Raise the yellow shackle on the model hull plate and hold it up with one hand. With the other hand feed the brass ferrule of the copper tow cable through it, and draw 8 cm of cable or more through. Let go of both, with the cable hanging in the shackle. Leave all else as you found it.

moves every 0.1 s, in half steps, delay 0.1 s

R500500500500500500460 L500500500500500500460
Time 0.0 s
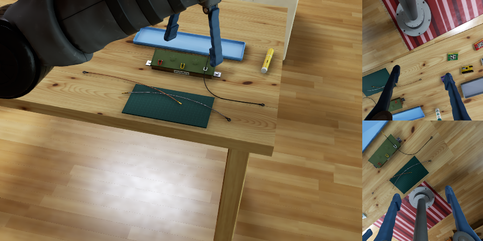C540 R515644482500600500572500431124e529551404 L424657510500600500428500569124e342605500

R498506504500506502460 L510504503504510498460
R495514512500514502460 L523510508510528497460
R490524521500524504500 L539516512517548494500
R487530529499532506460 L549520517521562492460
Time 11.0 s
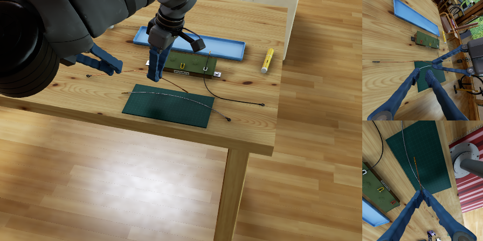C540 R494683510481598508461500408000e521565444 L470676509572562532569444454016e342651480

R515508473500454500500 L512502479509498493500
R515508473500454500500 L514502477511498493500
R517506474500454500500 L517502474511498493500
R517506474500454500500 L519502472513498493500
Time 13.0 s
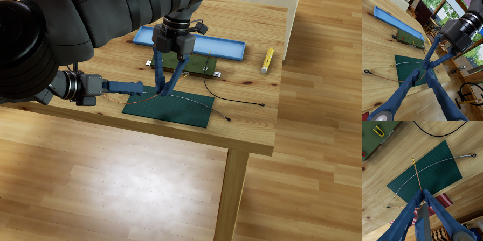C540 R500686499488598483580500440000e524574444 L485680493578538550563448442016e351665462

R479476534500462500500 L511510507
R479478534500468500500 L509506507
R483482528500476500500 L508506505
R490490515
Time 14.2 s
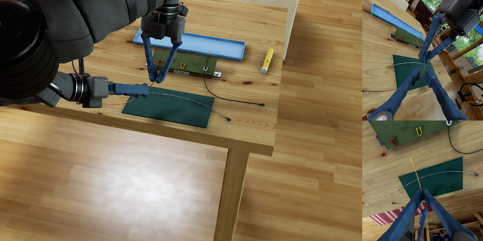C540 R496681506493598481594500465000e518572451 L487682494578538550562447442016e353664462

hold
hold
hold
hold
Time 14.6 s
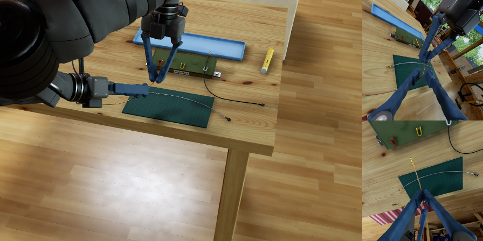C540 R496681506493598481594500465000e518572451 L487682494578538550562448442016e353664462

hold
hold
hold
hold
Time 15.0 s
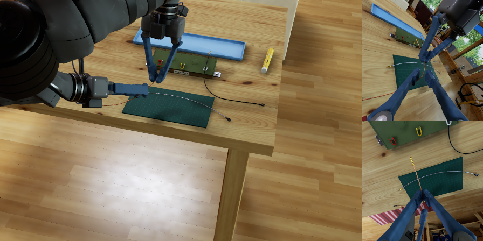C540 R496681506493598481594500465000e518572451 L487682494578538550562448442016e353664462

hold
hold
hold
hold
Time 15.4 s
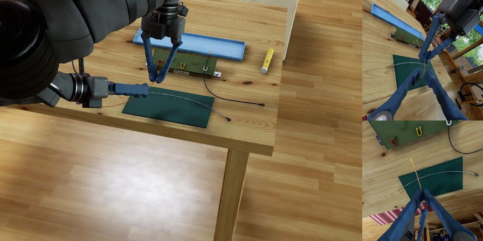C540 R496681506493598481594500465000e518572451 L487682494578538550562448442016e353664462

hold
hold
hold
hold
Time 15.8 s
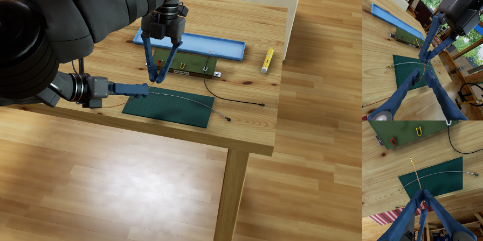C540 R496681506493598481594500465000e518572451 L487682494578538550562448442016e353664462

hold
hold
hold
hold
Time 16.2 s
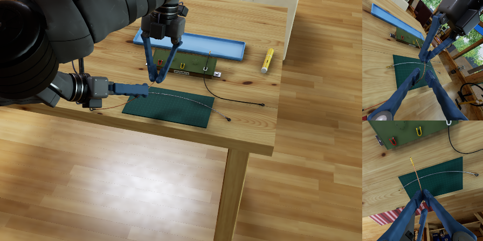C540 R496681506493598481594500465000e518572451 L487682494578538550562448442016e353664462

hold
hold
hold
hold
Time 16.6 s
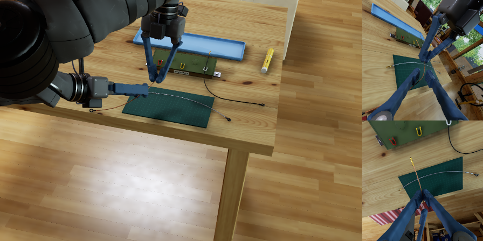C540 R496681506493598481594500465000e518572451 L487682494578538550562448442016e353664462

hold
hold
hold
hold
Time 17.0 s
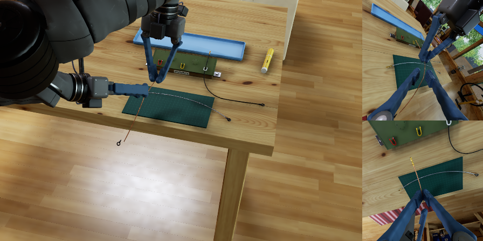C540 R496681506493598481594500465000e518572451 L487682494578538550562448442016e353664462

hold
hold
hold
hold
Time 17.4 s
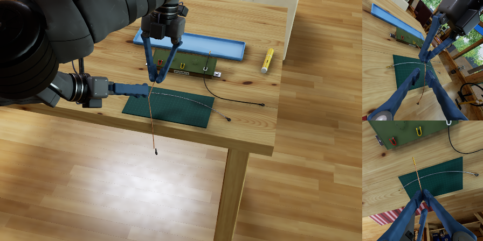C540 R496681506493598481594500465000e518572451 L487682494578538550562448442016e353664462

hold
hold
hold
hold
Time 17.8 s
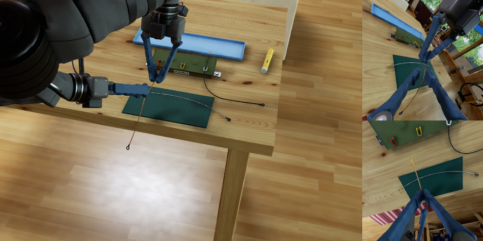C540 R496681506493598481594500465000e518572451 L487682494578538550562448442016e353664462

hold
hold
hold
hold
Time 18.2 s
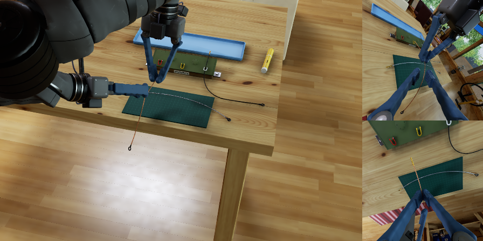C540 R496681506493598481594500465000e518572451 L487682494578538550562448442016e353664462

hold
hold
L507508491503502508500
L512514483505504515500
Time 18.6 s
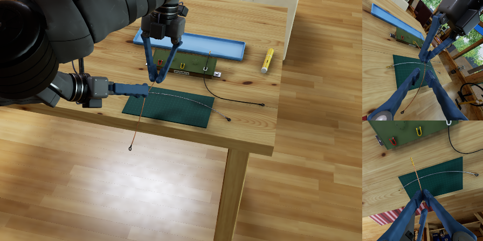C540 R496681506493598481594500465000e518572451 L487682494578538550562448442016e353664462

L519518486503504514500
L518516498501502508500
L516510504
hold
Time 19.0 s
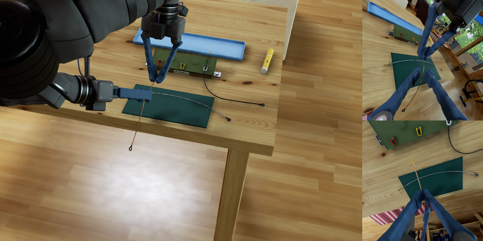C540 R496681506493598481594500465000e518572451 L490684493576542549565453440016e357663463

hold
L500500500500500500484
hold
hold
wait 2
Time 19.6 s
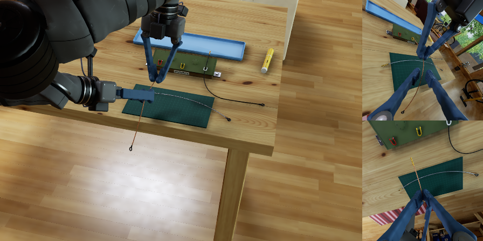C540 R496681506493598481594500465000e518572451 L491685493576542549565453440016e358662463

hold
hold
hold
hold
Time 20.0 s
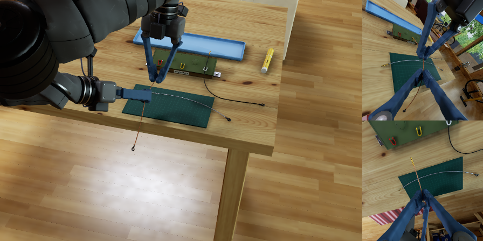C540 R496681506493598481594500465000e518572451 L491685493576542549565453440000e358662463

hold
hold
hold
hold
